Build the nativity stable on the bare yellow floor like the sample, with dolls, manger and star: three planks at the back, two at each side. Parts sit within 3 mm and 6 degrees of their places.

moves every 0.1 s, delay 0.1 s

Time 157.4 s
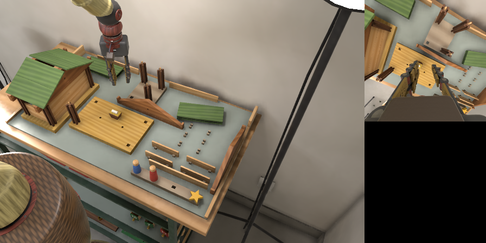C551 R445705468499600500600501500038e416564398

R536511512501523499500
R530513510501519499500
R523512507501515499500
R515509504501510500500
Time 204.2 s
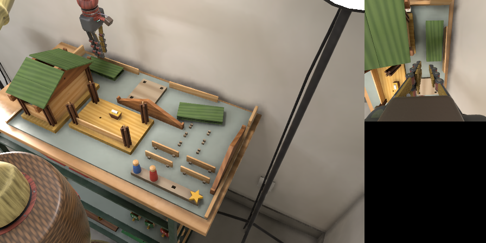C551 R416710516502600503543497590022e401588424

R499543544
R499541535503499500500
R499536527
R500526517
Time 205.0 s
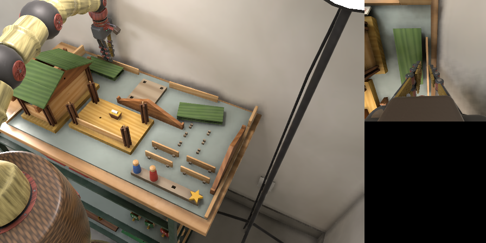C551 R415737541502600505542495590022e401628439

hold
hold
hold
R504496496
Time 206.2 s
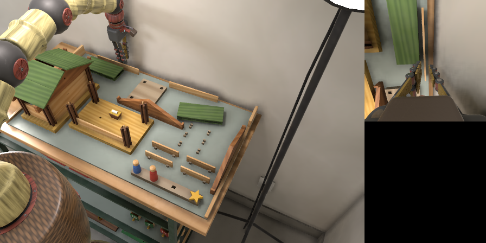C551 R435734534502600506543494590022e411621436

R514509492500500500500
R508506495
R504503496
hold
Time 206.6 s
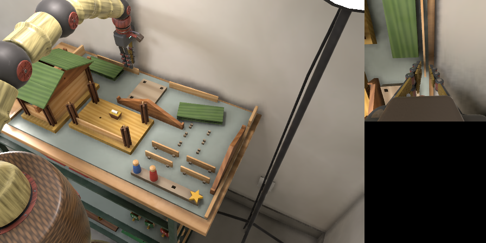C551 R440738532502600505543494590022e415623435

R500498498
hold
hold
R500507498501500500500
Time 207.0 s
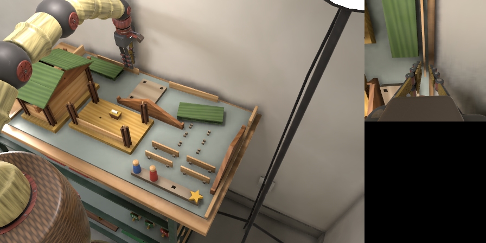C551 R440739531502600505543494590022e415623435

R501515498
R501519497
R500515498
R500508498
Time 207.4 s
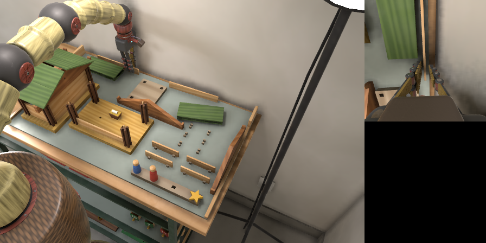C551 R441745532502600506543494590022e416627436

hold
hold
hold
hold
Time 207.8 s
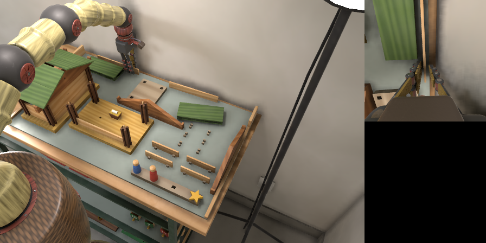C551 R441747531502600506543493590022e416629436

hold
R499498498501500500478
hold
hold
hold
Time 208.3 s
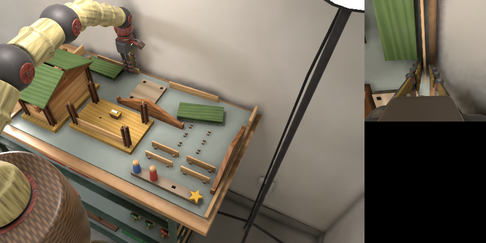C551 R441747532502600507543493590022e416628436

hold
hold
hold
hold
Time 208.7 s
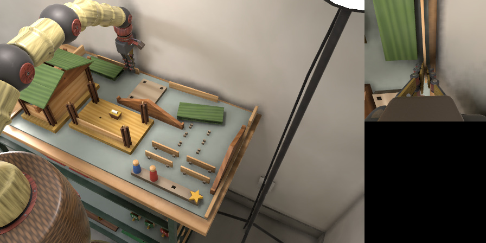C551 R441747531502600507543493590005e416628436

R500494498
R500488498
R500477497
R500465495
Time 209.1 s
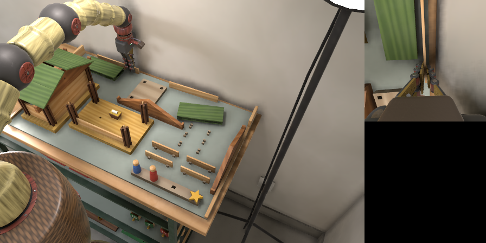C551 R441746531502600507543493590005e416627436

R500454489
R500449480499500500500
R500447469
R500448458
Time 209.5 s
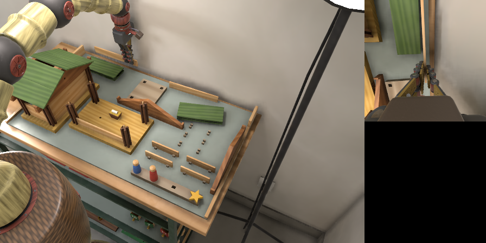C551 R441729528503600507543492590005e415610432

R500448450498501501500
R500447444
R501448441
R500450441498500501500
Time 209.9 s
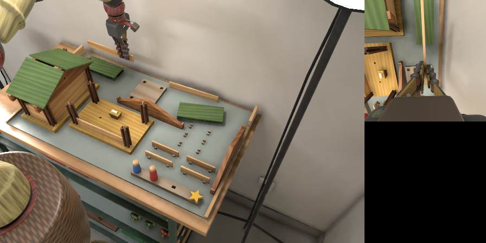C551 R441709509502600507544493590005e414584418

R500457441497500501500
R500467441
R500479441
R499489441497500501500
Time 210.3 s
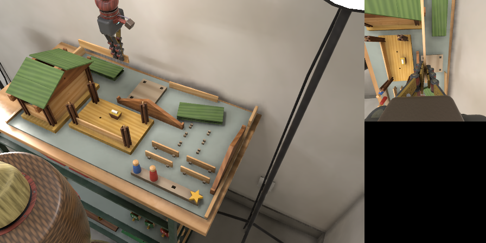C551 R441692485502600506544494590005e411563399

R500495441
R500498441
R500499441
R499501441498501500500
